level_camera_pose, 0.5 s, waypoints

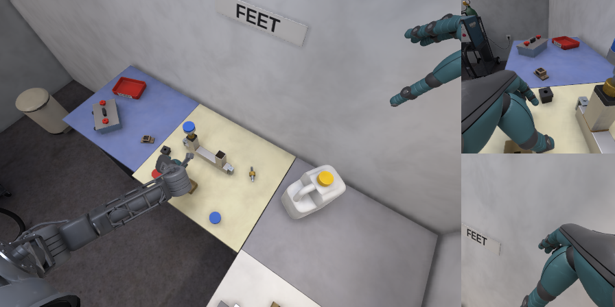R 287 259 296, -29 84 45, 31 -36 88, 96, tips 15 -12 123, 21 106 124, 4 106 125, -13 107 122. L -214 808 389, 20 86 47, 92 0 -39, 40, tips 15 -9 125, 15 -84 126, 6 -44 75, -10 -40 66. Camera 1674, 0 89 46, 100 0 0
R572565324471584545531464588096t500500500i500500500m500500500r500500500 L447702347520586547592500461040t500500500i500500500m500500500r500500500

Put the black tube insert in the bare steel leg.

L432696356524580555592500460039t500501500
